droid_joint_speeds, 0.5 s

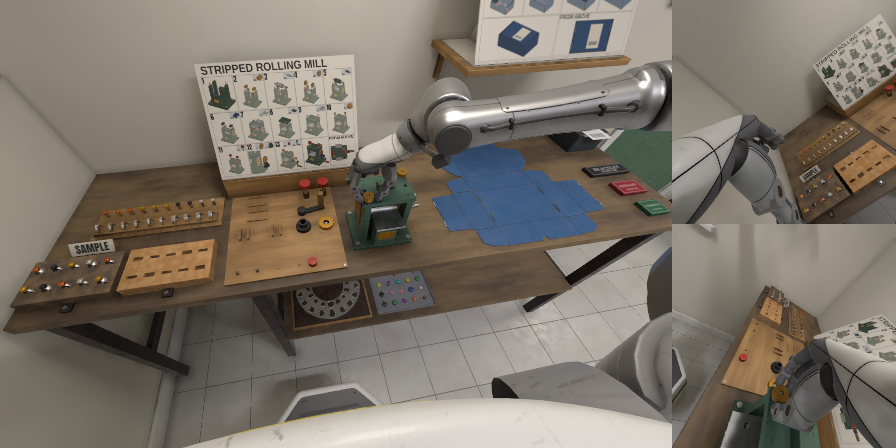R joints 82 74 -87 129 92 -37 -4, 537 -156 173, 1 -1 -100, 27 96 -1, 24, tips 15 31 134, 25 72 136, 6 71 135, -11 45 61. L joints -1 89 47 122 95 -98 32, 435 517 445, 0 0 -100, -100 0 0, 104, tips 9 10 133, 25 -112 135, 6 -113 135, -11 -113 131. Torso joints 716. Base. Head -9 51. Camera 129 -11 601, 61 -10 -78, -16 -99 0

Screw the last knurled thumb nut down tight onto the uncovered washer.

[-0.07, -0.12, 0.22, -0.27, 0.64, -0.37, -0.99, 0.84, 0.001, 0.008, 0.000, 0.000, -0.011, 0.000, 0.002, -0.014, 0.000, 0.000, -0.004, 0.021, 0.00, -0.01, 0.01, 0.00, 0.00, -0.01, 0.00, 0.00, 0.000, 0.000, 0.000, 0.000, 0.000, 0.000, 0.000, 0.000, 0.000, 0.000, 0.000, 0.000, 0.000, 0.000, 0.000, 0.000, 0.00, 0.00]
